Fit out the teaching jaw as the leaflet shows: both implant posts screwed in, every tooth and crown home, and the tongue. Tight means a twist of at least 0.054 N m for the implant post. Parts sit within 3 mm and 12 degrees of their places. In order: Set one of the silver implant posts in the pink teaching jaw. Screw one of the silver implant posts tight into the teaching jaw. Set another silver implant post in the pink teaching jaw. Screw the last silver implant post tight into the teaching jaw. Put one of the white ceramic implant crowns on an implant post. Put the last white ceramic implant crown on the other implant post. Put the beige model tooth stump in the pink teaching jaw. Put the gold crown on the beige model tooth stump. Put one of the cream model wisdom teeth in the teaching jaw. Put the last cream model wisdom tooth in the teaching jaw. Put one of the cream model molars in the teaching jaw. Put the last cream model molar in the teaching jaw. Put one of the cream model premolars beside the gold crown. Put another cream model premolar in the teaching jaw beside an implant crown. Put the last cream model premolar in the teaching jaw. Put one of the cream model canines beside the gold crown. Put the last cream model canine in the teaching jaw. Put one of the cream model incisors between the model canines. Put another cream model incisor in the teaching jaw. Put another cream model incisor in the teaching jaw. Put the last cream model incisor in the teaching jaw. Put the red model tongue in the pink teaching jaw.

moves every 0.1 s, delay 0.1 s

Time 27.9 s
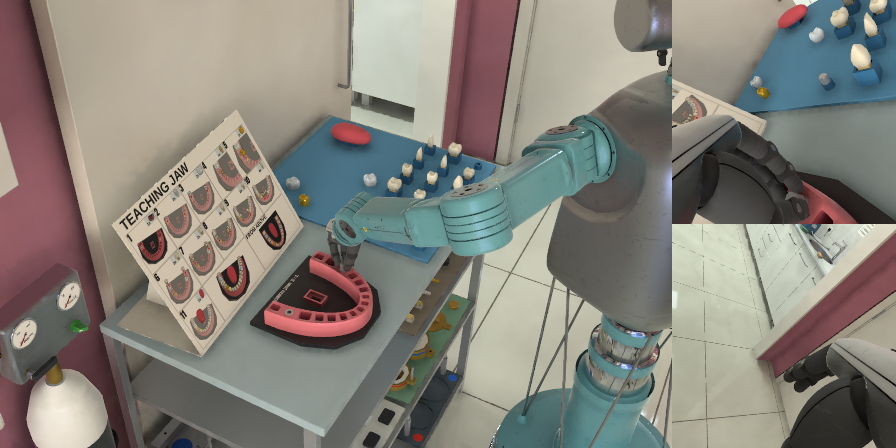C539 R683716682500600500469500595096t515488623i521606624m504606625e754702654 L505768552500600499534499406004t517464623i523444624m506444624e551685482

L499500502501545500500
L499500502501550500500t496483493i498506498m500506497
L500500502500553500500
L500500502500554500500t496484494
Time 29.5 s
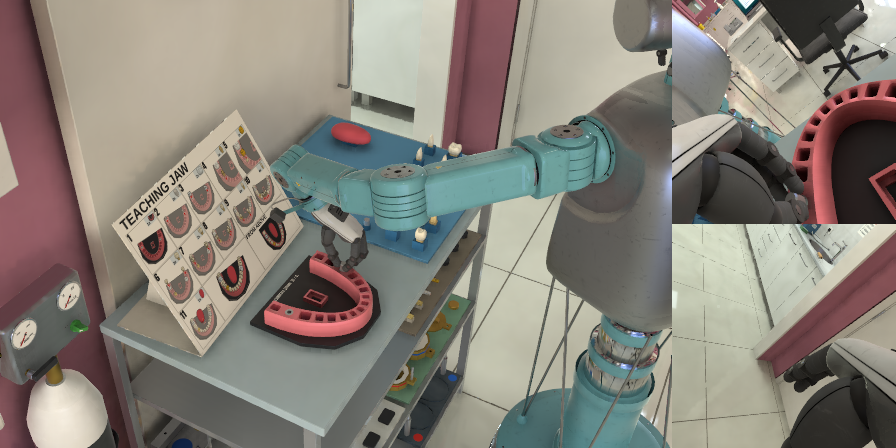C539 R682716682500600500469500595096t515488623i521606624m504606625e754702654 L505768552501600500406501533005t516464624i523445624m506444624e527699516

L502500501499480501500t500501500i500499500m500499500
L501500501499466500500t500501500
L501500501499455500500t500501500i500498500m500498500
L500500501499449500500t500501500i500498500m500498500
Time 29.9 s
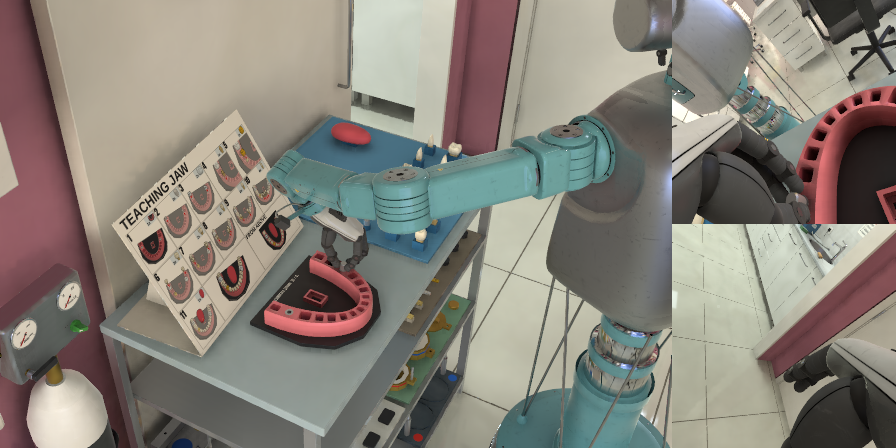C539 R682716682500600500469500595096t515488623i521606624m504606625e754702654 L505768553500600500400500507008t516466624i523443624m506443624e528699512

Re499500500 L500499500500446500500m500498500e519496465
L500499499500446500500
L501500500501446500500
L500500499500445500500
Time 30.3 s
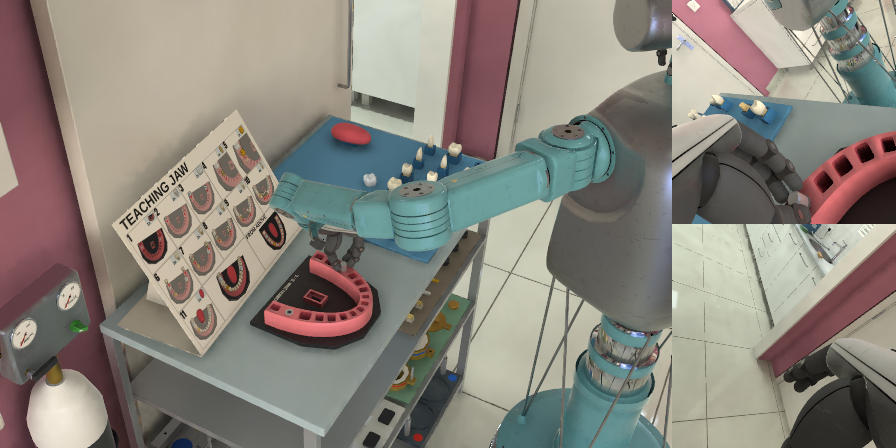C539 R682716682500600500469500595096t515488623i521606624m504606625e754702654 L505768553500600500423499436012t516468624i523441624m506441624e535697499

L500500499500445500500t500499499
L500500500501447500500
L500500500501453500500e524486479
L500500500500460500500
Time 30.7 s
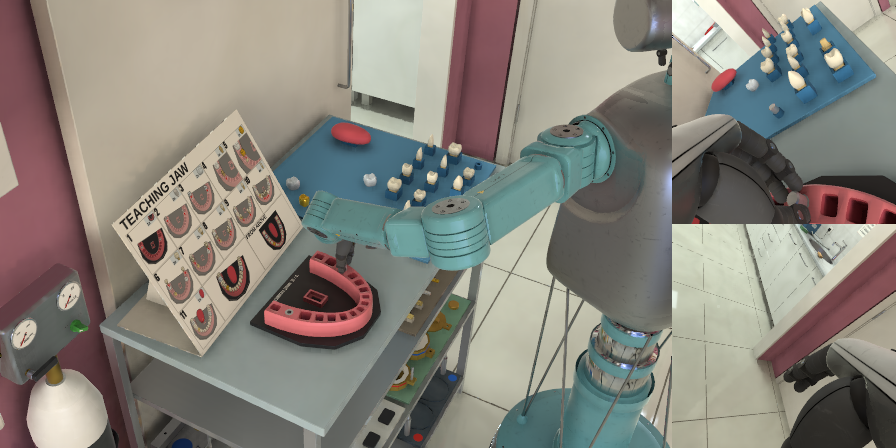C539 R682716682500600500469500595096t515488623i521606624m504606625e754702654 L505768553500600499491499400011t516467623i523441624m506440624e547692484

L500500499500464500500
L501500500500470501500
L501500501501477500500
L501500501501480500500e500486504
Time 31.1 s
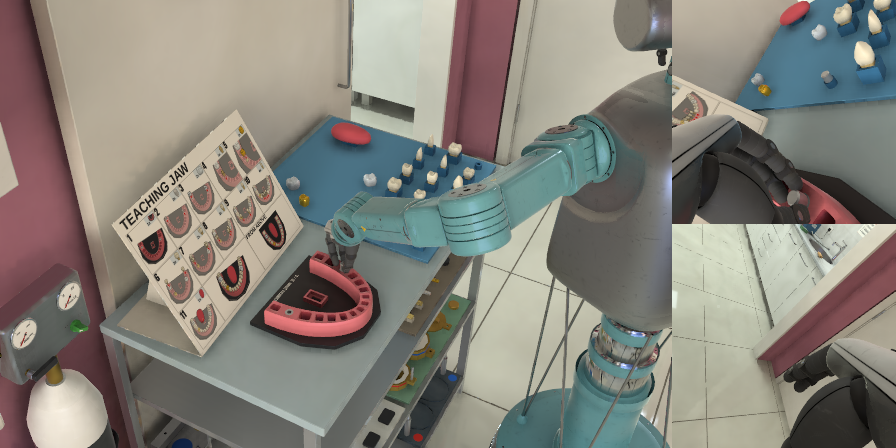C539 R682716682500600500469500595096t515488623i521606624m504606625e755702654 L504768552500600499543499410011t516467623i523441625m506440624e551682482

L501500500501481500500
L500499501500480500500
L499500500500474499500
L499500500500465500500t500500501i500499500m500499500
